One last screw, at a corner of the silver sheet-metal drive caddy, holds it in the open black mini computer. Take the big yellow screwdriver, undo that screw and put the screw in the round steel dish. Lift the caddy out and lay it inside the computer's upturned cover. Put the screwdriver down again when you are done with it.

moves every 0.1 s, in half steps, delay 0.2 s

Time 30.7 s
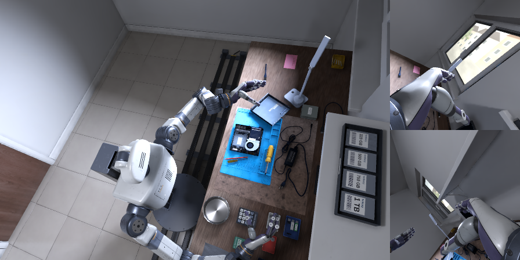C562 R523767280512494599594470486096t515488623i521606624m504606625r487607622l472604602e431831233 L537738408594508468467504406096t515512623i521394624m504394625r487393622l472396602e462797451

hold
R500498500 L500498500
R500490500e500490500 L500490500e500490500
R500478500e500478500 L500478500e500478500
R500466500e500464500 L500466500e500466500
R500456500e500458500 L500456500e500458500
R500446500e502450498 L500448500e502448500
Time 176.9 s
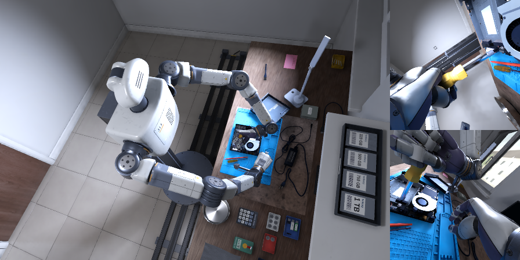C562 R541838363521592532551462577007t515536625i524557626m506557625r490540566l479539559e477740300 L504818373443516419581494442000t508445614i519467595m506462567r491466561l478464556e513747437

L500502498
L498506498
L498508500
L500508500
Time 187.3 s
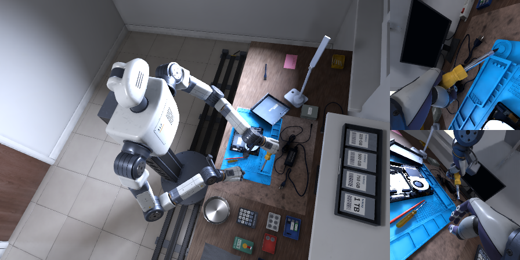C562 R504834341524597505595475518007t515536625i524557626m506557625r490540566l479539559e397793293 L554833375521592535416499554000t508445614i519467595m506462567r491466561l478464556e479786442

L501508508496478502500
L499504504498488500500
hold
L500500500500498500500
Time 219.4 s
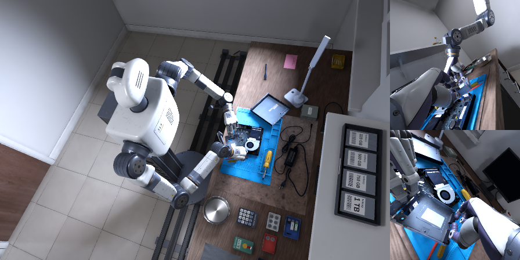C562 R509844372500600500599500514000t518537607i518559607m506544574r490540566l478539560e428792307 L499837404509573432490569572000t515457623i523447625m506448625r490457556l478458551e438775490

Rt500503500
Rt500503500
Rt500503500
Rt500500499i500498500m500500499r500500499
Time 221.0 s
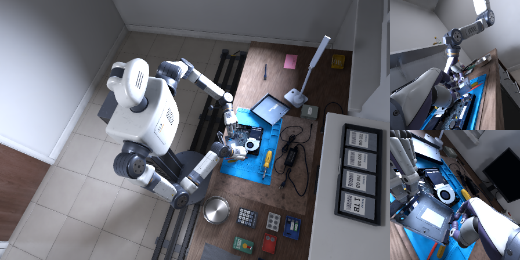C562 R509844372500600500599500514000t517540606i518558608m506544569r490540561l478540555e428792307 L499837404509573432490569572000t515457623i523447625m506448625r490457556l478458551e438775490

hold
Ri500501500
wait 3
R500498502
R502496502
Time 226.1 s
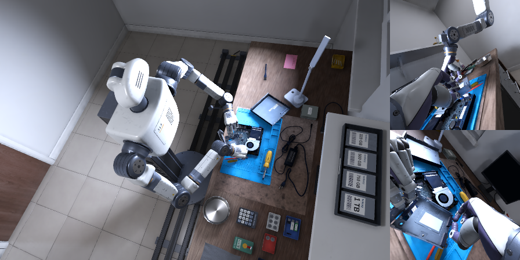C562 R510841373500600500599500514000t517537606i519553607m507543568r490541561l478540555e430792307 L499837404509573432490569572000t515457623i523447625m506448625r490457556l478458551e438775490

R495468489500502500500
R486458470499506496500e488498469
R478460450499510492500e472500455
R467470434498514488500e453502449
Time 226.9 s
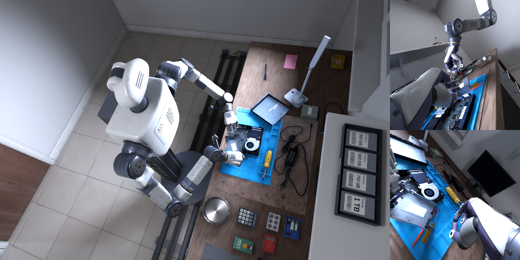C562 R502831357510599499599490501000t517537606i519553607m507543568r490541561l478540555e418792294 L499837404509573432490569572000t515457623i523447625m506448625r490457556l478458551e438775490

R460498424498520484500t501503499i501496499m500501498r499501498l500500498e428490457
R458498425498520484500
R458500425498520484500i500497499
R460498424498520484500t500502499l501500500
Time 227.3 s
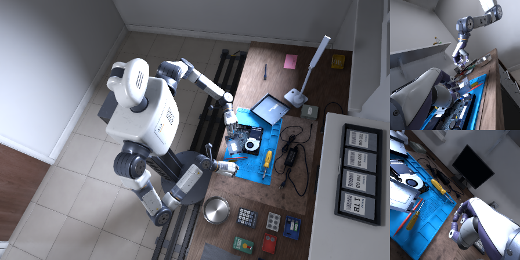C562 R496831344519598496598480490000t518537606i520553608m507544567r490542559l478540554e407791288 L499837404509573432490569572000t515457623i523447625m506448625r490457556l478458551e438775490

R460498424498520484500i500498498m500499501r500500501l501500501e435476464
R462498426496518484500e441472465
R460502424496518486500e441470467
R460508424498516488500e443466467
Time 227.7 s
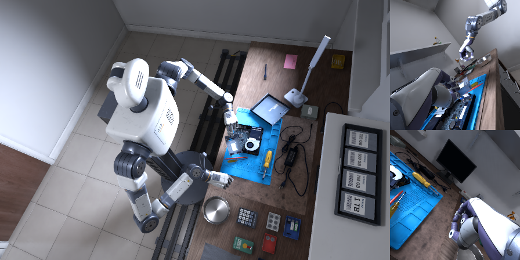C562 R488830328529595491593470477000t518537606i519553608m507544567r490542560l479540554e393787281 L499837404509573432490569572000t515457623i523447625m506448625r490457556l478458551e438775490

R460516424499514490500e449464466
R464522426499510492500e457462465
R465530428e463460466
R467534430500502498500e470460468
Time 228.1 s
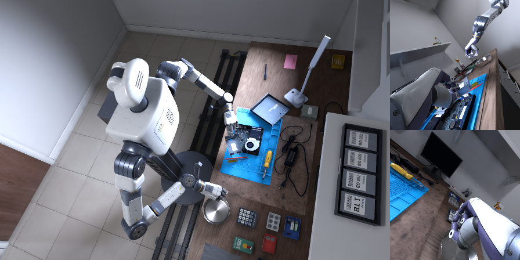C562 R481832313535593487587462468000t518537606i519553608m507543567r490542560l479540554e382780274 L499837404509573432490569572000t515457623i523447625m506448625r490457556l478458551e438775490

R467536434e476462471
R473532445e483472478
R479524460e488480485
R489514479e495490493
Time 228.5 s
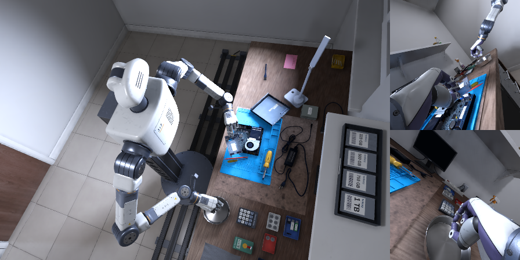C562 R474839298536592486586461467000t518537606i519553608m507543567r490542560l479540554e374771266 L499837404509573432490569572000t515457623i523447625m506448625r490457556l478458551e438775490

hold
hold
hold
R500520500
R500540498
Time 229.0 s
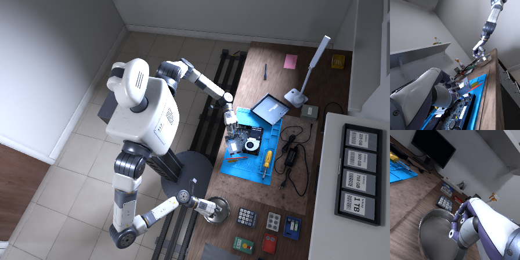C562 R472841296536592486586461467000t518537606i519553608m507543567r490542560l479540554e374769265 L499837404509573432490569572000t515457623i523447625m506448625r490457556l478458551e438775490

R500552498
R502548498
R500536500
R500522500
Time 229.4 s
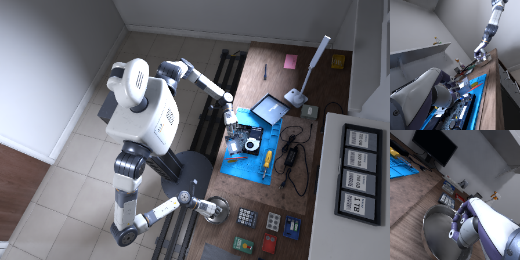C562 R472848295536592486586461467000t518537606i519553608m507543567r490542560l479540554e374773269 L499837404509573432490569572000t515457623i523447625m506448625r490457556l478458551e438775490

R500512500i500499500m500500501
R500508500t500502500
Ri500498500
Rt500502499i500497499m500501499
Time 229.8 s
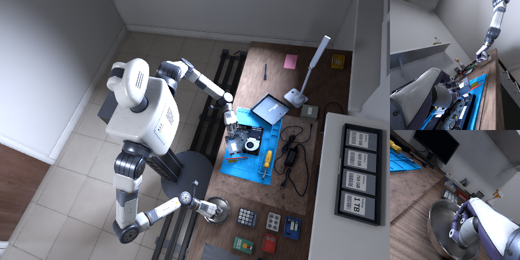C562 R472853295536592486586461467000t518538605i519551607m507543568r490542560l479540554e375775270 L499837404509573432490569572000t515457623i523447625m506448625r490457556l478458551e438775490

Rt500503499m500501498r500500499l500500499
Rt500502499i500498499r500500498
R500500500r500500499
Rm500500501r500500501l501500501
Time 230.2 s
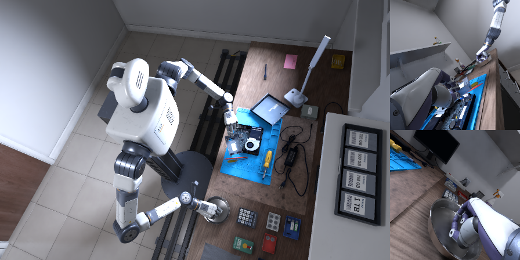C562 R472853295536592486586461467000t518539606i519550607m507544567r490542560l479540554e375775270 L499837404509573432490569572000t515457623i523447625m506448625r490457556l478458551e438775490

hold
R500486500t500501500i500500499m500500502
R500466500t500497500i499506500r500499503l500500502
R493438495t500492502i498511501m499501504r500499505
R484416488500500498500t500492501i498511501
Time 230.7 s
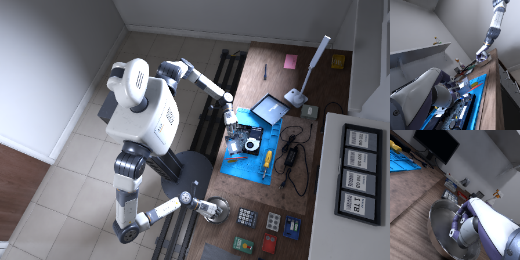C562 R472851295536592486586461467000t517539606i519551607m507544568r490542560l479540554e374775270 L499837404509573432490569572000t515457623i523447625m506448625r490457556l478458551e438775490

R469406478498500496500i499507500m500500502r500499503l500500502
R454408470497500494500m500500502r500500502e473414443
R452424468497500494500r500500501l500500502
R460442471499500494500m500500502
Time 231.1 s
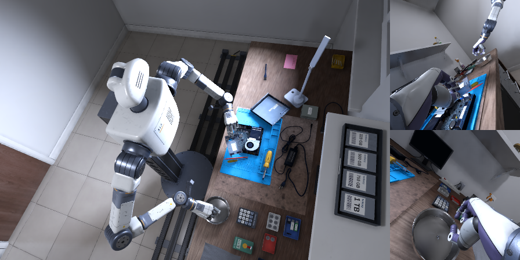C562 R467833292538591485585459467008t517531607i518563608m506545571r490540566l478540557e369761260 L499837404509573432490569572000t515457623i523447625m506448625r490457556l478458551e438775490

R476464483
R489484491m500499501l501499501
Rm500499501
hold
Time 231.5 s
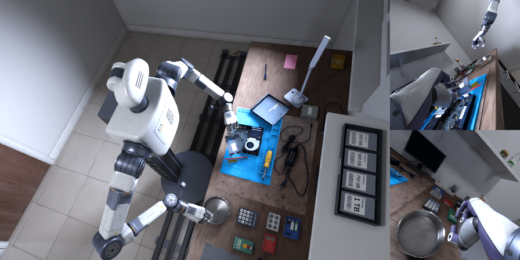C562 R461825288541590485584457467009t517531607i518564608m506545573r490540566l478540559e367751255 L499837404509573432490569572000t515457623i523447625m506448625r490457556l478458551e438775490

hold
L500480500
L505464505500498500500
L525458525500492500500
L546468549500484500500e485490510
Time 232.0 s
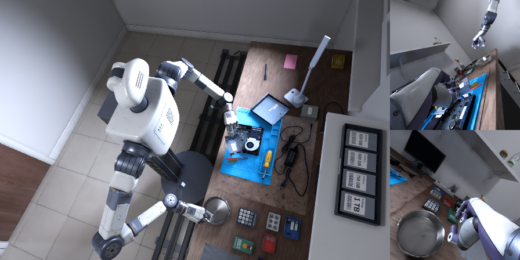C562 R461825287541590485584457467008t517530607i518564608m506544574r490540566l479539559e367750254 L499836404509573432490569572000t515457623i523447625m506448625r490457556l478458551e438775490

L563480565500480500500e486500500
L567492568498478500500e484512488
L569496570498478500500e495512489
L567498570500478500500
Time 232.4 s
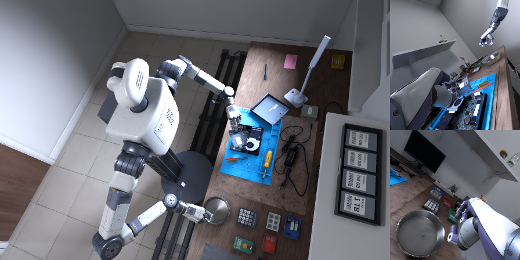C562 R461825287541590485584457467008t517530607i518564608m506544574r490540566l479539559e367750254 L507830412515573433484568571000t515457623i523447625m506448625r490457556l478458551e436772493

L569496570500478500500e505510489
L569496568500478498500e506516483
L567498566500476498500
R500500500 L567498568500476500500
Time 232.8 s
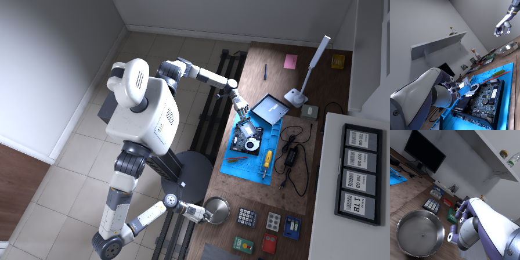C562 R461824287541590485584457467008t517530607i518564608m506544574r490540566l479539559e367750254 L523829428526573436472569567000t515457623i523447625m506448625r490457556l478458551e436775490

L567498568500478500500
L569496570500478500500
L569498568500478500500
L569498568502478500500
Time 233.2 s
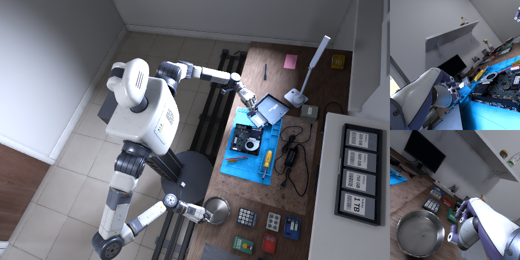C562 R461825287541590485584457467008t517530607i518564608m506544574r490540566l479539559e367750254 L536829442535572441462569562000t515457623i523447625m506448625r490457556l478458551e441777488

L565508564502478500500
L560520559504480501500
L539534537504486503500
L518540516507494505500
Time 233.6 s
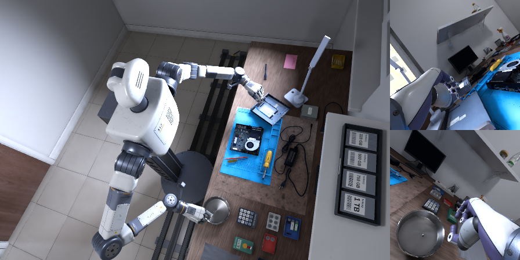C562 R461824287541590485584457467008t517530607i518564608m506544574r490540566l479539559e367750254 L550829455543573447453568556000t515457623i523447625m506448625r490457556l478458551e449778485

L502530502
hold
hold
hold
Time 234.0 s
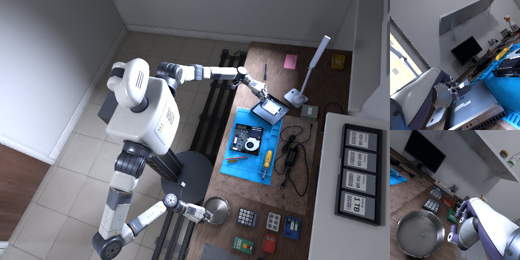C562 R461825287541590485584457467008t517530607i518564608m506544574r490540566l479539559e367751254 L554836459544576451449565556000t515457623i523447625m506448625r490457556l478458551e453779483

L502506500504500503500
L502514498507498505500
L504524498511498509500
L501532496513500510500
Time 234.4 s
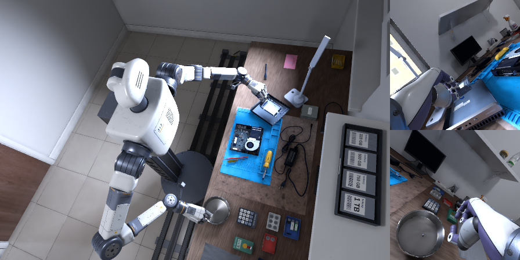C562 R461824287541590485584457467008t517530607i518564608m506544574r490540566l479539559e367751254 L554836459543577452449564557000t515457623i523447625m506448625r490457556l478458551e453779483

L503532496516500514500
L501528496516500514500
L504520498516500514500
L503514496516500514500
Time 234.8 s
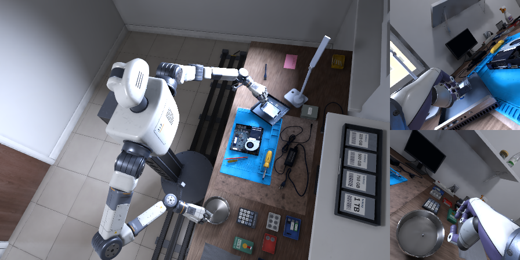C562 R461825287541590485584457467008t517530607i518564608m506544574r490540566l479539559e367751254 L554843458536584461443554562000t515457623i523447625m506448625r490457556l478458551e455777484

L505510495516500516500
L503510496518500516500
L503510496518500516500
L503510496516500514500
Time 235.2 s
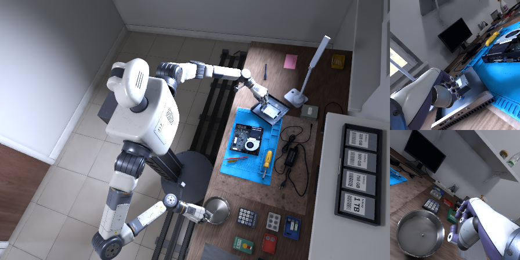C562 R461824287541590485584457467008t517530607i518564608m506544574r490540566l479539559e367751254 L554846458527591470438540568000t515458623i523447625m506448624r490457556l478458551e458774486

L504508498514500512500
L502506498511500509500
hold
L500504498502500502500
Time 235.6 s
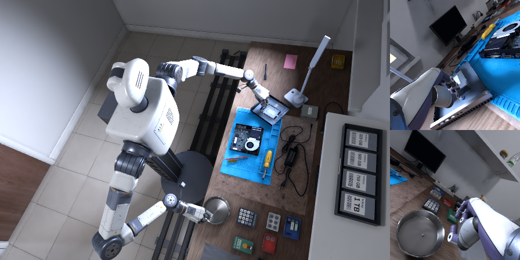C562 R461824287541590485584457467008t517530607i518564608m506544574r490540566l479539559e367750254 L555848457518596480435527571000t515458623i523447625m506449624r490457556l478458551e461770489

hold
hold
hold
Lt502479491i497512494m498514491
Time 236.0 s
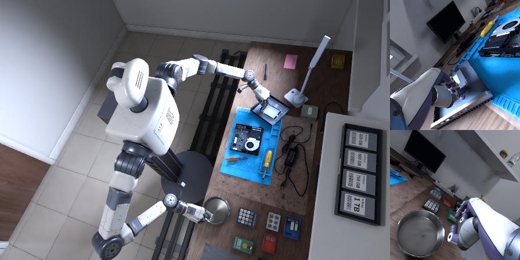C562 R461824287541590485584457467008t517530607i518564608m506544574r490540566l479539559e367751254 L555848457517597482435525571000t515458623i523448625m506449624r490457556l478458551e462770489

Lt500499500i500500501m500501500
Lt500502500i500498500m500498500
Lt500504500i501496500m499496500
Lt500509500i501489500m500489500r500501502l500501501
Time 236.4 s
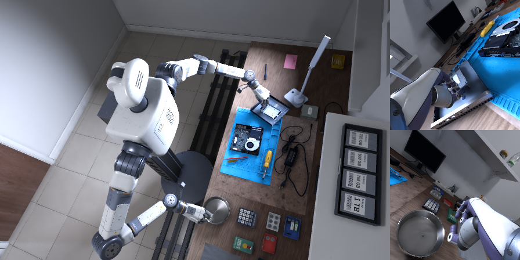C562 R461824287541590485584457467008t517530607i518564608m506544574r490540566l479539559e367751254 L555848457517597482435525572000t515460624i523446626m507448625r490457556l478458551e462770489

Lt500511500i501489500m500489500r500503503l501503503
Lt500507500i500494500r500502506l501502505
Lr500501504
Ll500500502
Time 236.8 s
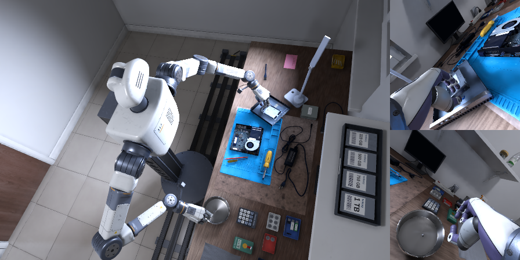C562 R461825287541590485584457467008t517530607i518564608m506544574r490540566l479539559e367751254 L555849457517597482435525572018t515469624i524436625m507437625r490460558l479460553e462770489

Lr500500502l500500503
Lm500500501r500500502
Lr500500502l500500503
Lr500500502
L500496500r500500502
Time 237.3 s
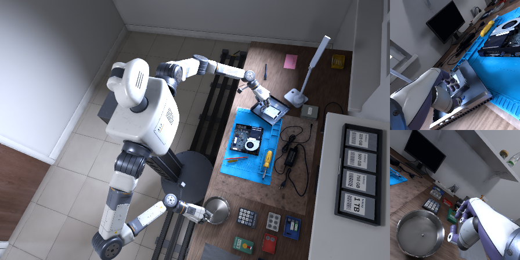C562 R461824287541590485584457467008t517530607i518564608m506544574r490540566l479539559e367750254 L555849457517597482435525572020t515471624i523436625m507435625r490460563l478461558e462770489

L500480502r500500502
L500458502
L499430504e490450546
L493414505496500497500e482440553
L480418519487500490500
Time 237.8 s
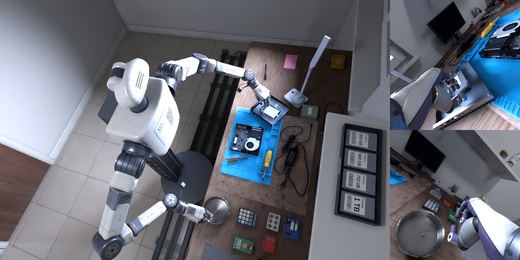C562 R461825287541590485584457467008t517530607i518564608m506544574r490540566l479539559e367750254 L555845457517597482435525572020t515471624i523436625m507435626r490460566l478461559e461768491

L468434532478500483500
L461448543475500477500
L459454545473500475500
L458458548473500475500
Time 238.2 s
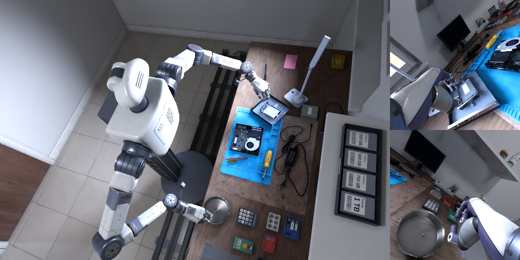C562 R461825287541590485584457467008t517530607i518564608m506544574r490540566l479539559e367750254 L552829460523594475437534569020t515471624i523436625m507435626r490460566l478461559e454760500

L459460545473500477500
L467468538477500481500
L475476529484500484500
L486488516491500491500
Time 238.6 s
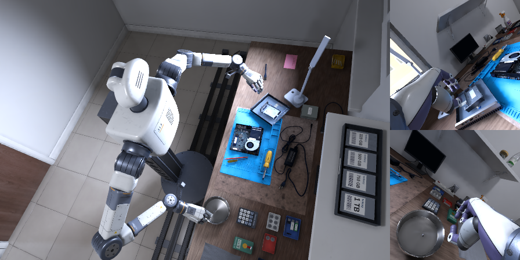C562 R461824287541590485584457467008t517530607i518564608m506544574r490540566l479539559e367750254 L544820468538583459444556561020t515471624i523436625m507435626r490460566l478461559e440765498

hold
hold
hold
hold
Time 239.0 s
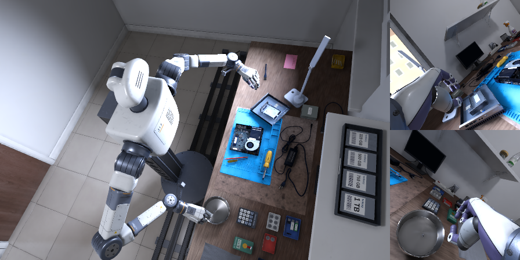C562 R461824287541590485584457467008t517530607i518564608m506544574r490540566l479539559e367750254 L541816472543577453448564557020t515471624i523436625m507435626r490460566l478461559e436768496

hold
hold
hold
hold
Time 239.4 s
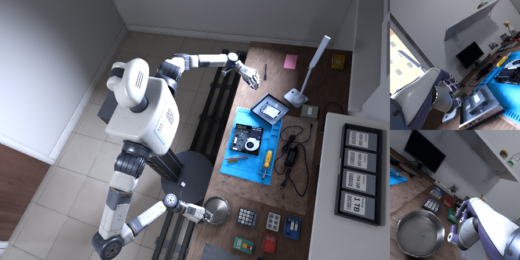C562 R461824287541590485584457467008t517530607i518564608m506544574r490540566l479539559e367750254 L541816472543577453448564557020t515471624i523436625m507435626r490460566l478461559e436768496

hold
hold
hold
hold
